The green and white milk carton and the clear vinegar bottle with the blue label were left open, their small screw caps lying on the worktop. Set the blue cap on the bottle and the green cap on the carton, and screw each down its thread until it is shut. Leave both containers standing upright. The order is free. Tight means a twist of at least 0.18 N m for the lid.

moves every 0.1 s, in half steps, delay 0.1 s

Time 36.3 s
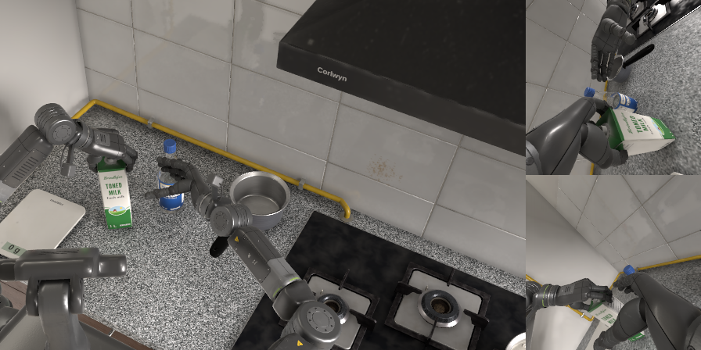C545 R457769512403517514514500599096t515490624i521603625m504604626r487605622l472603603e543771415 L428781530494595530402500479059t515489625i524415625m506415625r490460561l479460555e357774470

hold
Lr500499497l500499498
L501492496
L500486494
L500478489500504500500r499499498l500499498
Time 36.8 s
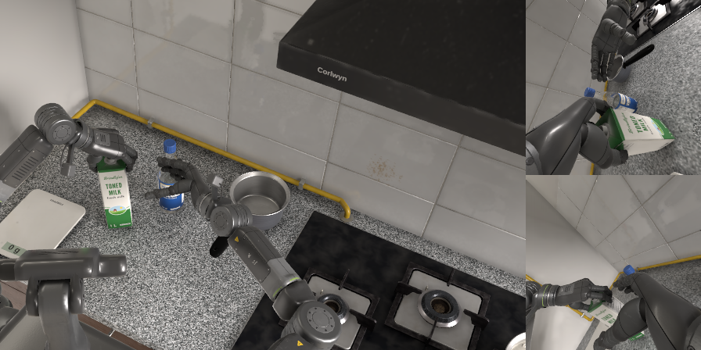C545 R457769512403517514514500599096t515490624i521603625m504604626r487605622l472603603e543771415 L428781530493595530402500479059t516490625i524415625m506415625r490459558l479459552e357774471

L499470480501508501500
L499468475503514500500
L498468470501522499500t500472495r500498499
L498478473500528500500
L499488480500532500500
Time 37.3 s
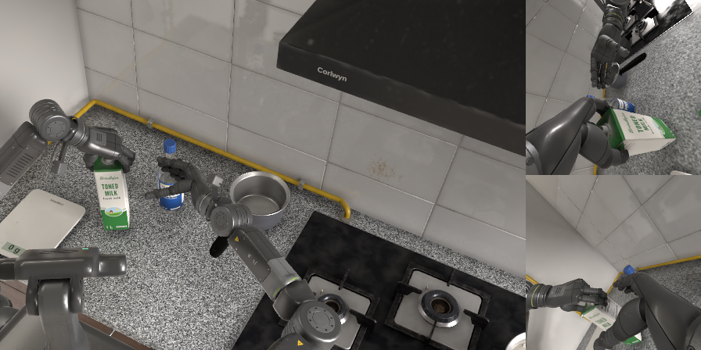C545 R457769512403517514514500599096t515490624i521603625m504604626r487605622l472603603e543771415 L427776525498595531400500493059t516490625i524415626m507415625r490457556l478458551e356772470

L500500486500528500500
L500506489500522500500
L500510492500514500500
R500496494 L500510492500508500500
L501508493
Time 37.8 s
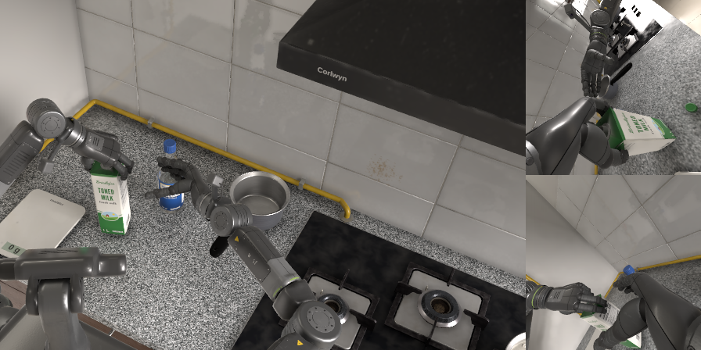C545 R457769512403517514514500599096t515490624i521603625m504604626r487605622l472603603e543771415 L427779524503595531401500510059t516490625i524415626m507415625r490457555l478458551e356774470

L501504496t499472495
L501500496
hold
hold
hold
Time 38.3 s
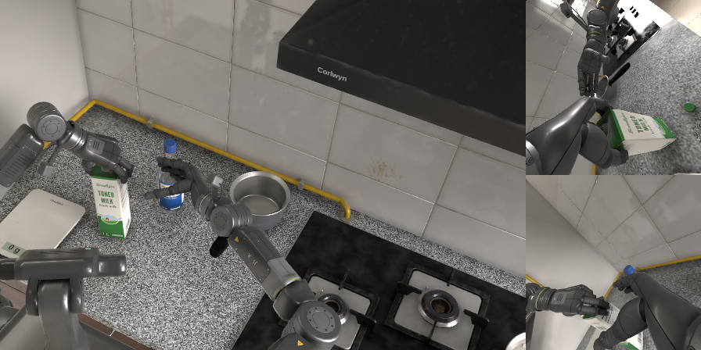C545 R457769512403517514515500599096t515490624i521603625m504604626r487605622l472603603e543770415 L427781523503595531401500510059t516490625i524415626m507415625r490457555l478458551e355774469

L501500499t499476496i499513499m499513498
Lt499490499i500505500m500505499
Lt501500500i500499500m501500500
L500498497t501501500i500499500m500499500
Lt500501500i500499500m500499500
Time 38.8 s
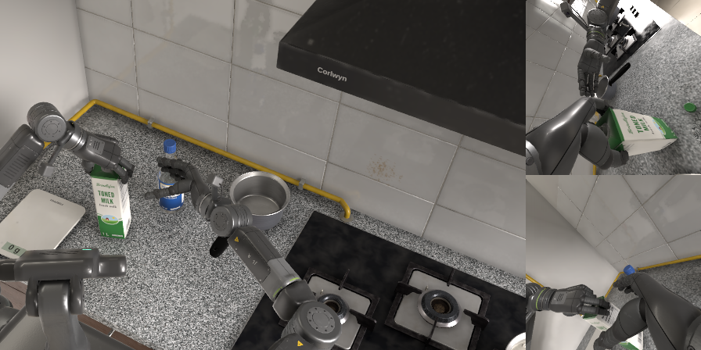C545 R457769512403517514514500599096t515490624i521603625m504604626r487605622l472603603e543771415 L427781523503595531401500510064t516492625i524413625m507413625r490457555l478458551e356775469

Lt500501500i500499500m500499500
Lt500504500i500496500m500496500
Lt499511500i499490500m499490500r500501502l500501501
Li499489500m499488500r500502506l500502505
Lt499505500i499492500r500502504l500501504
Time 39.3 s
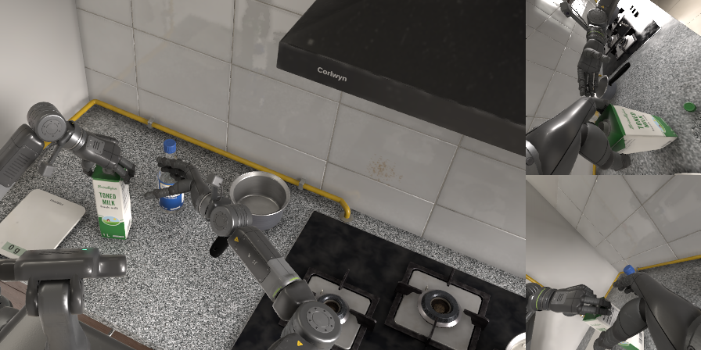C545 R457769512403517514514500599096t515490624i521603625m504604626r487605622l472603603e543771415 L427781524503595531401500510085t515502625i524402626m506403625r490458558l478460552e356775469

Li500501500m500500499r500502506l501501506
L501486496501500499500m500503500r500501505
L501472496500496497500i500501500m500501500r500500505l501501504
L500452489500492494500t500494500i500504500m500505501
L496436477500486492500t500489500i500509500m500511500r500500501
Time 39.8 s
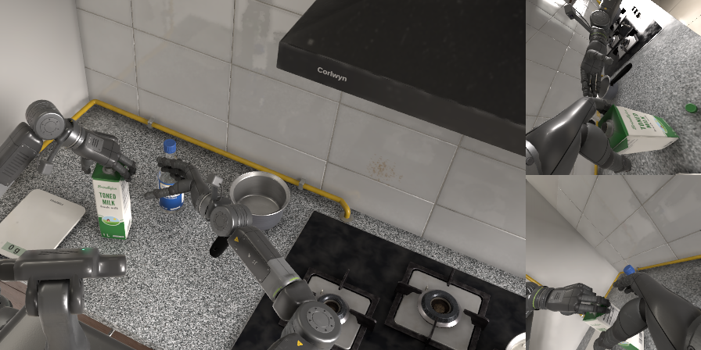C545 R457769512403517514514500599096t515490624i521603625m504604626r487605622l472603603e543771415 L427776523504595531400502508083t515501625i523403626m506403625r490460566l479461559e356773470

L491424456502480489500t500490500i500511500m500512500
L489420438501476484500t500490500i500510500m500512500
L488442425498472485500t500490500i500511500m500512500
L490474423497468486500t500491500i500511500m500512500
L496520434494466489500t500491500i500510500m500505500
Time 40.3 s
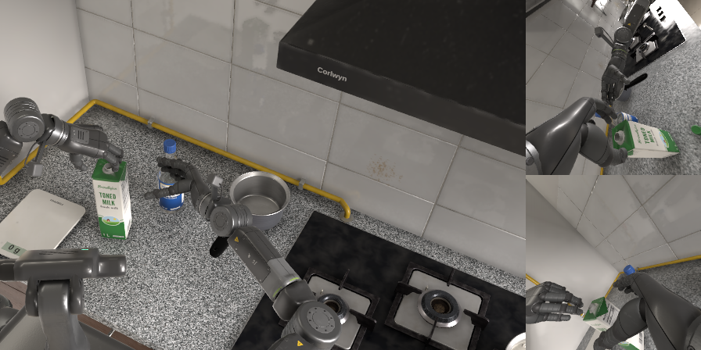C545 R457769512403517514514500599096t515490624i521603625m504604626r487605622l472603603e543771415 L424762509508594532402513486047t515485625i523422626m506424626r490460566l479461560e346769465

L502556448491466492500t500498500m500505500e443502450
L507588460487464496500t500497500
L509604467486464498500t500496499i500503499m500503499
L510616471486464498500t500499500i500501500m500501500
L510618471487466496500t500499500
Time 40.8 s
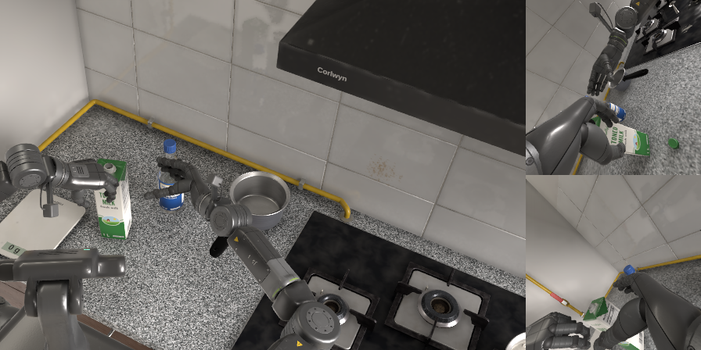C545 R457769512403517514514500599096t515490624i521603625m504604626r487605622l472603603e542771415 L425784499503597524411514456035t515479624i523429625m506429625r490460566l479461560e335772454

L510612474487466496500
L509602476486464498500
L508588480486462498500
L507570487486462498500
L504552493486462498500
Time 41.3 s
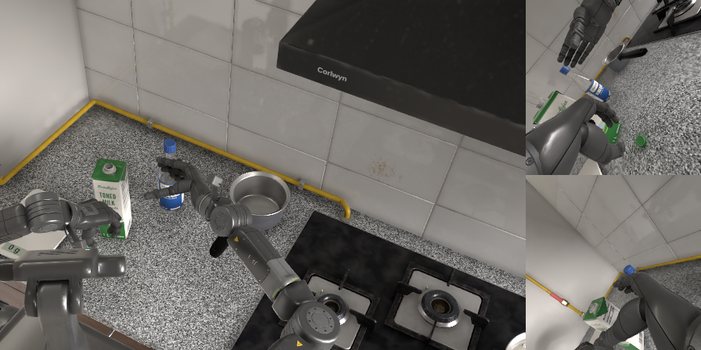C545 R457769512403517514514500599096t515490624i521603625m504604626r487605622l472603603e542771415 L427808494500599513429509430035t515479625i523428626m506429625r490460566l479461560e336781450

L503540497486460498500
L500530500486462498500
L500522500489468498500
L500514500493478499500
L501510499494484500500
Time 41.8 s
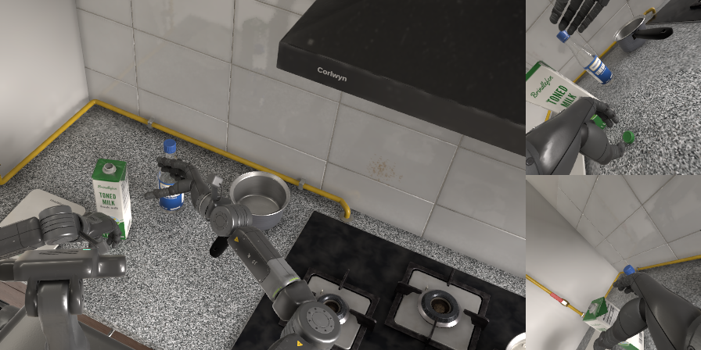C545 R457769512403517514515500599096t515490624i521603625m504604626r487605622l472603603e542771415 L427816494500600502453502412035t515479625i523428626m506429625r490460566l479461560e342789451

hold
hold
L500498497500500500500
hold
hold
L503506497
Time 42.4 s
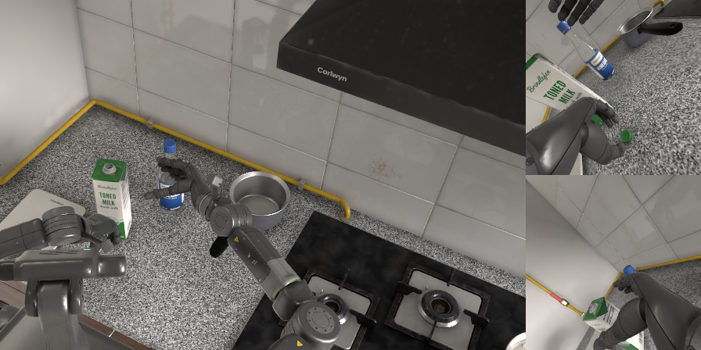C545 R457769512403517514515500599096t515490624i521603625m504604626r487605622l472603603e542771415 L427817494500600500456500410035t515479625i523428626m506429625r490460566l479461560e343790451

L503516497
L503528497
L503534497
L503534497
L500528497
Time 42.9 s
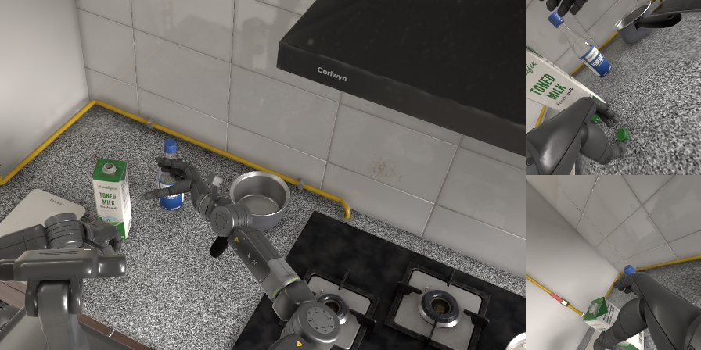C545 R457769512403517514515500599096t515490624i521603625m504604626r487605622l472603603e542771415 L427824494500600500456500410035t515479625i523428626m506429625r490460566l479461560e342793449

L500520497
L500512497
L503504497
hold
Lt500496500i500504500m500503500
Lt501494500i500506500m500505500
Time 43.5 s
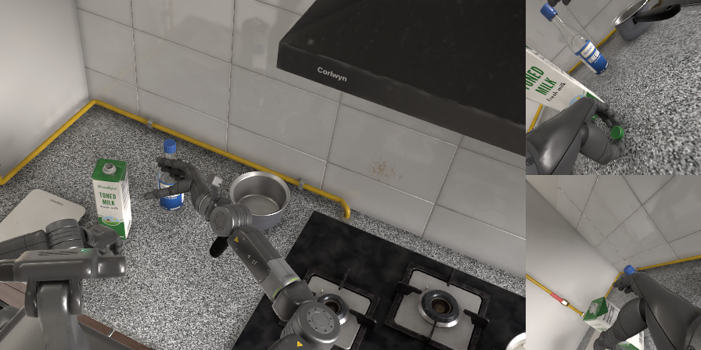C545 R457769512403517514514500599096t515490624i521603625m504604626r487605622l472603603e542771415 L427827494500600500456500410035t514479625i523429626m506429625r490460566l479461560e342794448

Li500506500m500505500
Lt501493500i500506500m500505500
Lt500493500i500506500m500505500
Lt500493500i500507500m500505500
Lt500497499m500506499
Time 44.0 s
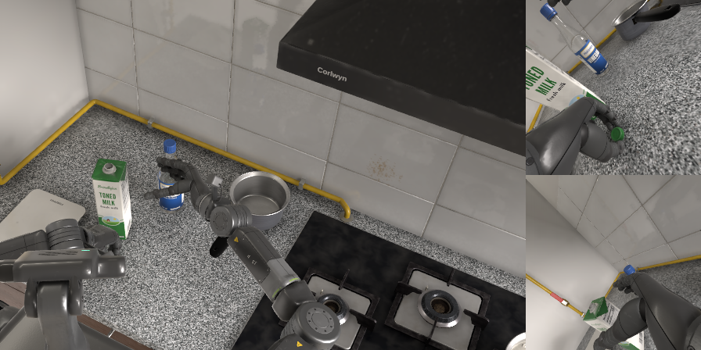C545 R457769512403517514515500599096t515490624i521603625m504604626r487605622l472603603e542771415 L427827493500600500456500410023t515475625i524438626m506436626r490460566l479461560e342794448

Lt501487497i499505498m500504498r500500499l500500499
Lt502477493i498508496m500507496r500500497l500500497
Lt503469489i498511495m500510495l501500497
Lr500500497l501499497
Lt503472490i498513495m499512494r500500497l501499497
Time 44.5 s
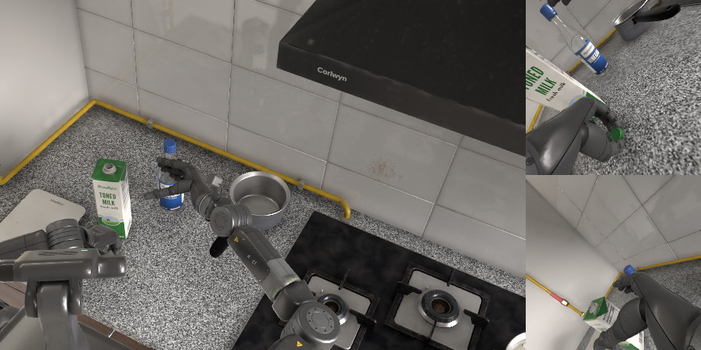C545 R457769512403517514514500599096t515490624i521603625m504604626r487605622l472603603e542771415 L427827494500600500456500410019t515472624i524439625m506438625r490460563l479461557e342794448

hold
Lr500500497l500500498
hold
Lm500512495r500499497l500500498
L500496497501498499500
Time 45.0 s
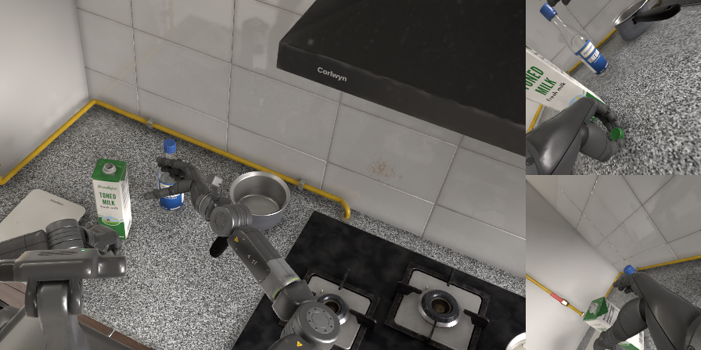C545 R457769512403517514514500599096t515490624i521603625m504604626r487605622l472603603e542771415 L427827494500600500456500410018t515472624i524440625m505438625r490460558l479460553e342794448

L500486497503494497500
L501466499506486497500r499499499l500499499
L503444500507478496500
L507422501510472493500
L509404505512466490500r500499499l500499499
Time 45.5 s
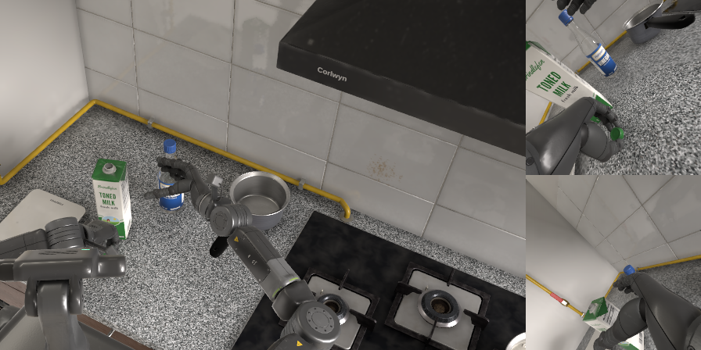C545 R457769512403517514515500599096t515490624i521603625m504604626r487605622l472603603e542771415 L428818494503600505468505405018t515472624i524439625m506438625r490458557l478459552e345794450

L516392509514464491500
L519384515514462491500
L522388515511464491500
L519402512511470491500e565462566
L519416509510474493500e524408569
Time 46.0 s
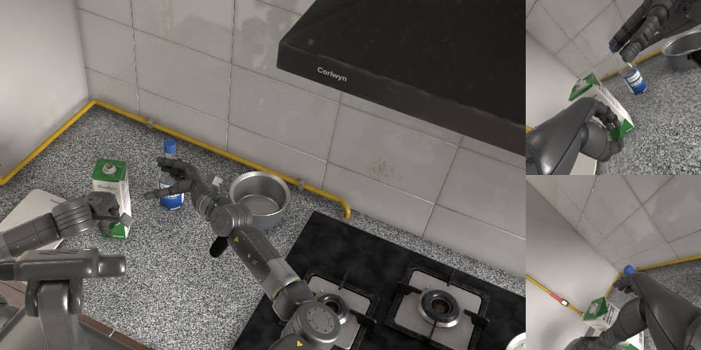C545 R457769512403517514515500599096t515490624i521603625m504604626r487605622l472603603e542771415 L432792498509598517499517401018t515472624i524439625m506438625r490458556l478458551e362793464

L515420511510476495500e495358567
L512422514507474496500e489340556
L510422515505474494500e499348540
R497498500 L509424522503474494500e507366525
R486496506 L504424534497472497500e513378515
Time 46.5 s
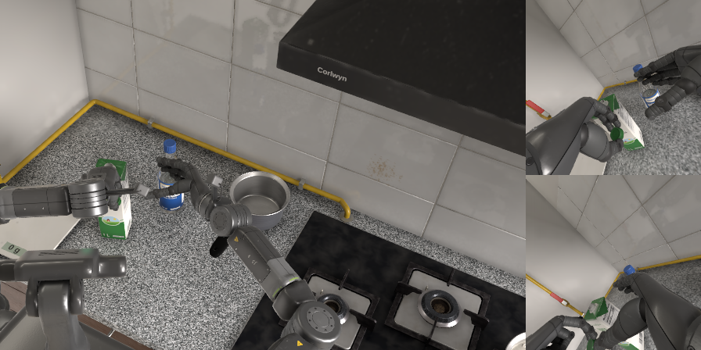C545 R457769512403517514515500599096t515490624i521603625m504604626r487605622l472603603e542771415 L435774503508597524521522405018t515472624i524439625m506438625r490458556l478458551e363758476

R469492515 L495430550489472500500e510400507
R450490527500498500500 L481444564479474502500e510418501
R439492530 L474460569472478504500e511436497
R434496529 L473472567473482505500e510442495
R447500522 L479478554477486504500e514452497
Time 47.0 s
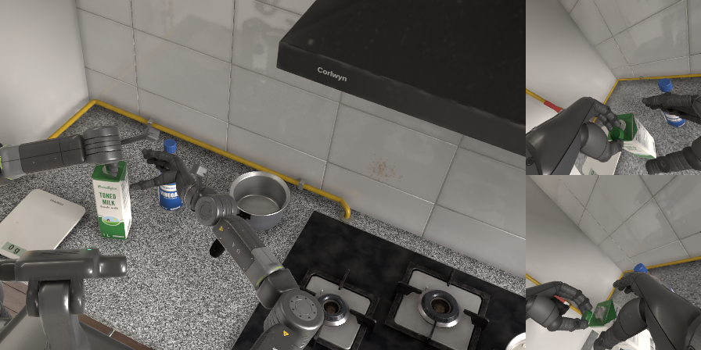C545 R445768519402517513513500599096t515490624i521603625m504604626r487605622l472603603e531769422 L430762518502600508540506409018t515472624i524439625m506438625r490458556l478458551e366738477

R466502510501500501500 L486482536486490503500e513466498
R486504500 L494488519492494503500e513482501
R497502497 L499494507e506490500
R498500496 L500498500e500500500
Le500500500
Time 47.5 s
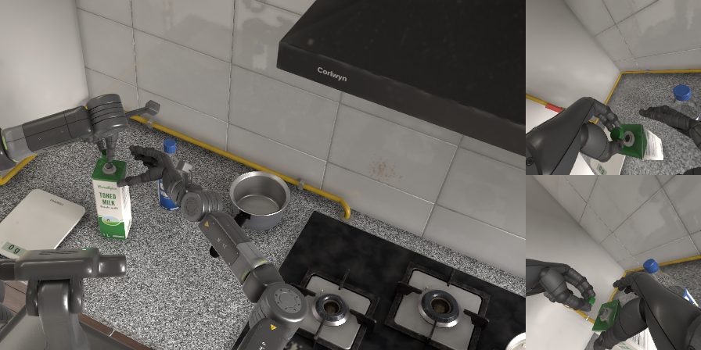C545 R440769520402517513513500599096t515490624i521603625m504604626r487605622l472603603e527770424 L428760523500600500545500411018t515472624i524439625m506438625r490458556l478458551e368733476

hold
hold
R497508497
R491524497
R480548498
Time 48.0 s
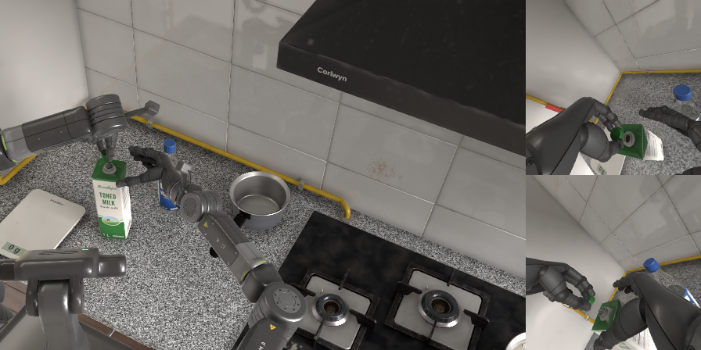C545 R439771520402517513513500599096t515490624i521603625m504604626r487605622l472603603e526772424 L428760523500600500545500411018t515472624i524439625m506438625r490458556l478458551e367733476

R472562498501500499500e466540501
R467570500e460540501 L501504499
R469566501e460534501 L503510497e499498499
R473562500e460536499 L503518497e497496497
R477552501500500500500e462534497 L503520497e494498497
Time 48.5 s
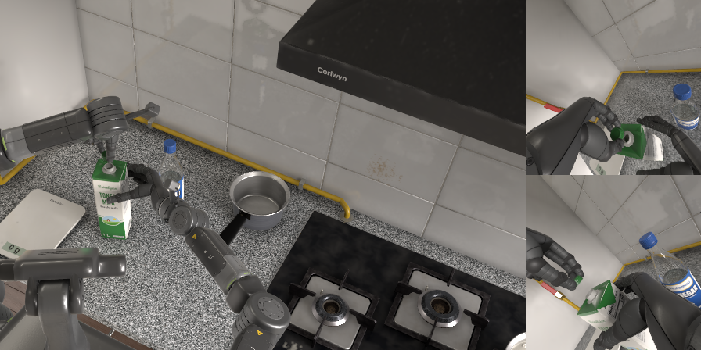C545 R432788521402517513513500599096t515490624i521603625m504604626r487605622l472603603e517781424 L428762523500600500545500411018t515472624i524439625m506438625r490458556l478458551e367733476

R484536499e469526498 L501518496e496502499
R490522499e477516501 L501512496499498499500
R496510499
L503500497500500500500
hold
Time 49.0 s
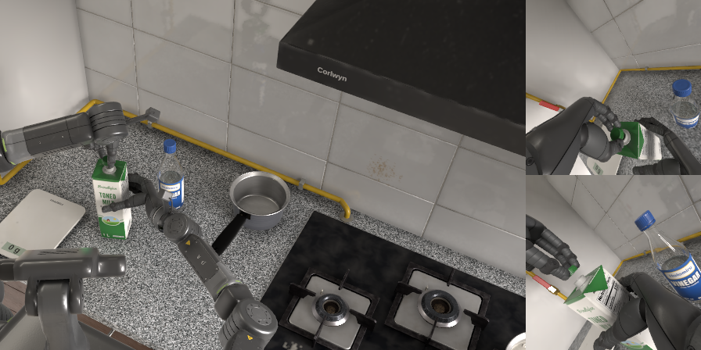C545 R429794522402517512513500599096t515490624i521603625m504604626r487605622l472603603e513785424 L428765523500600500546499411018t515472624i524439625m506438625r490458556l478458551e367733476

Rt500505501i500499500m500498500r500498500
Rt500507501i500497500m500496500r500495500l500498501
Ri500498500m500496500 L500496497
Rt500504500i500505499m500496500r500495500
Rt500503500m500495500r500495500
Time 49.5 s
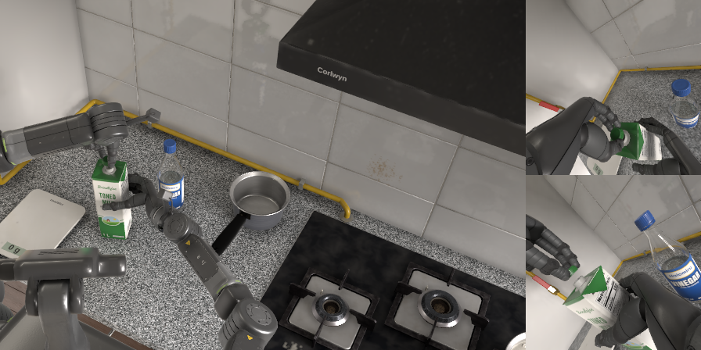C545 R429794522402517513513500599087t515497625i521598627m504600625r487599622l472601604e513785424 L428766523500600500545500411018t515472624i524439625m506438625r490458556l478458551e366733476

Rt500503500m500495500r500495500
Rt500503500m500495500r500495500l500503498
Rt500503500m500495500r500495500
Rt500503500m500495500r500495500
Rt500503500m500495500r500495500
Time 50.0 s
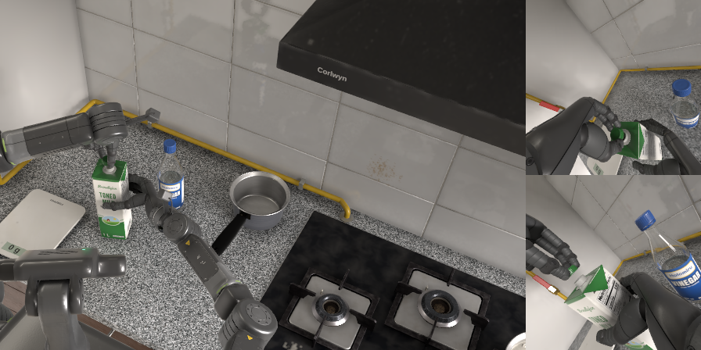C545 R429794522402518513513500599079t515502625i521602626m504591625r488591622l472604602e513785424 L428765523500600500545500411018t515472624i524439625m506438625r490458556l478458551e366733476

Rt500503500m500495500r500495500
Rt500503500m500501500r500501500
Rt500503500 Li497514495r500499500
Rt500503500
Rt500503500
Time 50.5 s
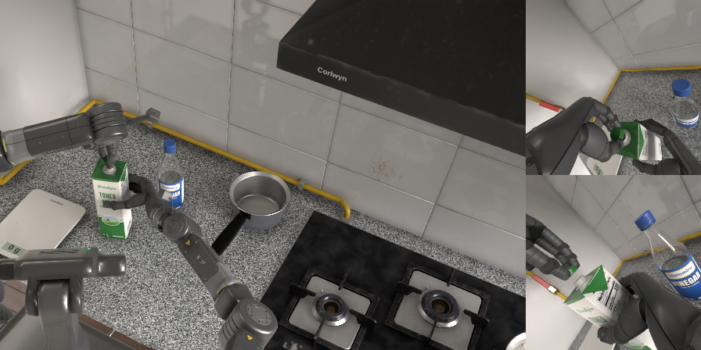C545 R429794522402517512513500599075t515507625i521602626m504591626r487591622l472604602e513785424 L428765523500600500545500411018t515472624i523439625m506438625r490457556l478458551e366733476

hold
Rt500502500
Rt500502500
Rt500502500
hold
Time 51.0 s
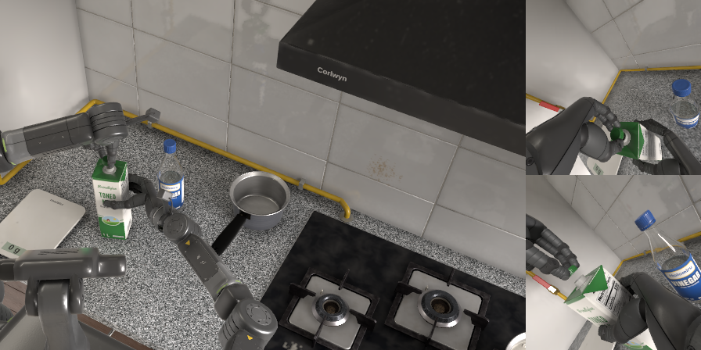C545 R429794522402518512513500599073t515509625i521602625m504592625r487591622l472604602e513785424 L428765523500600500545500411018t515472624i523439625m506438625r490457556l478458551e366733476

Rt500499500r500501500
Rt500508500i500496501m500497500
Rt501519498i500491502m500494499r500499500l500500501
Rt501525496i500489502m500493499r500498500
hold
Rt501525496i500491502m500492500r500497500
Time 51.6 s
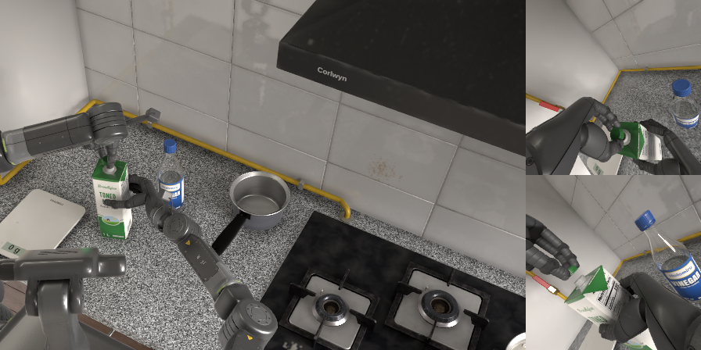C545 R429794522402517513513500599065t515513625i521596627m504589625r487590622l472604602e513785424 L428765523500600500545500411018t515472624i523439625m506438625r490457556l478458551e366733476

Rr500497500
hold
Ri500493501m500492499r500498500
hold
hold
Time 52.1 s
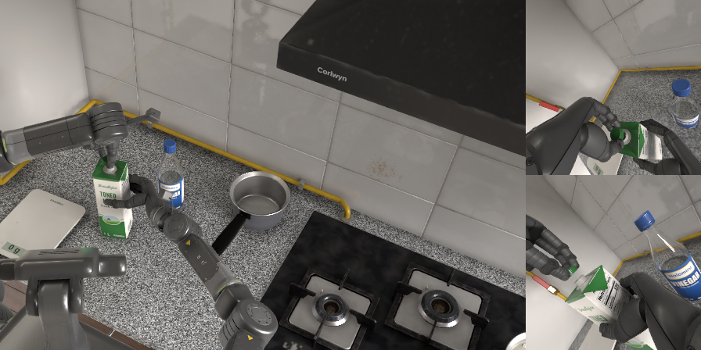C545 R429794522402517513513500599063t515514625i521594627m504589625r487590622l472604603e513785424 L428765523500600500545500411018t515472624i523439625m506438625r490457556l478458551e366733476

hold
R499496499
hold
Ri500496501r500497500
Lt502473491
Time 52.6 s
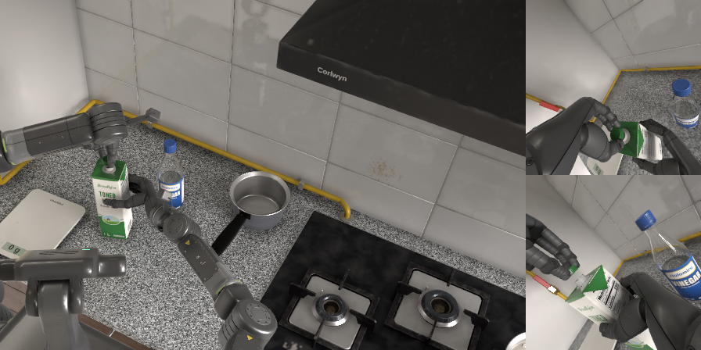C545 R429794522402518512513500599063t515514625i521594627m504589625r487590622l472604603e513785424 L428765523500600500545500411018t515472624i523439625m506438625r490457556l478458551e366733476

hold
hold
Ri500492501r500499500 L501504499
L501512501
L501514501
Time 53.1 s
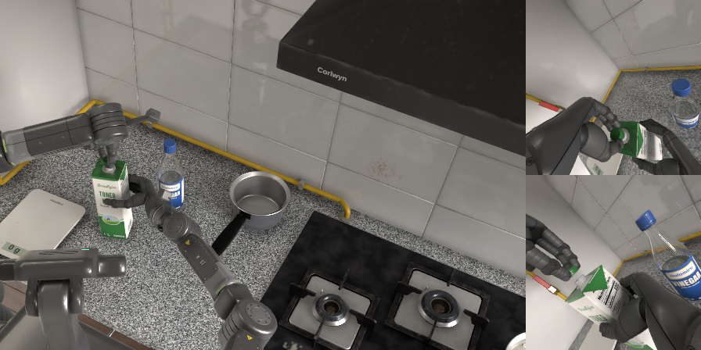C545 R429794522402518512513500599063t515514625i521593627m504589625r487590621l472604603e513785424 L428767523500600500545500411019t514472625i523439625m506438625r490457556l478458551e366734476

Ri500497501m500491500r501497500 L501510499
L501508496
L501508496
Ri499492501r500498500 L500510497
L500510497
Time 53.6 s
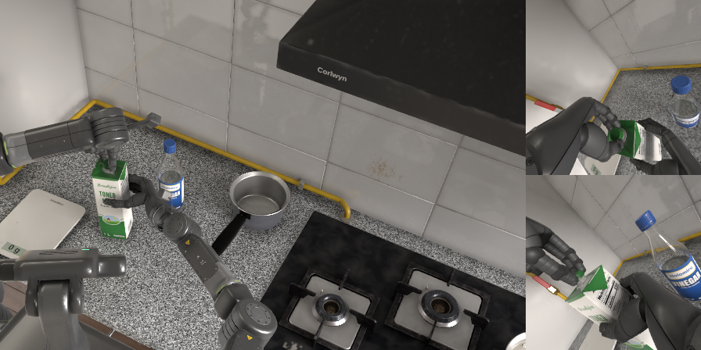C545 R429793522402518513513500599064t515514625i521595627m504589625r488590621l472604603e513785424 L428769524500600500545500411018t514472625i523440625m506438625r490457556l478458551e366735476

hold
Ri500497500
hold
hold
L501500496500544500500t504466486i498517493m500516493
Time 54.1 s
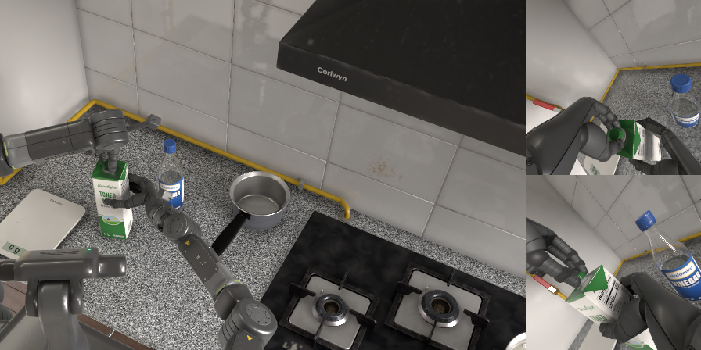C545 R429794522402518512513499599062t515514625i520592627m504590625r487590621l472604603e513785424 L428770524500600500545500411018t514472625i523440625m506437625r490457556l478458551e366736476

L503500497500588500500t505465485i498518492
L500500494501612501500m500517492e415522462
L500500494503616500500
Rt500522496i501498501m501490499r500496501 L501500493501618499500
L503498494500616500500
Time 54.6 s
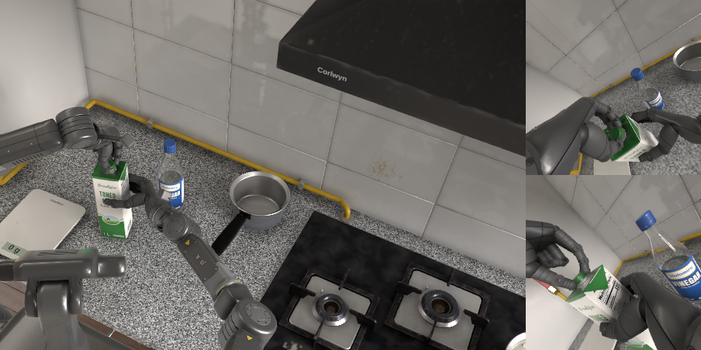C545 R429794522402518513513499599063t515514625i520593627m504590625r487591621l472604603e513785424 L429771523500600500462499407017t514471624i526441625m507437625r490457556l478458551e350741469

L503498494500612500500
L503498494501612499500
L501498493501610499500e513512512
L501498493501610499500
L501496493500612500500t506465485
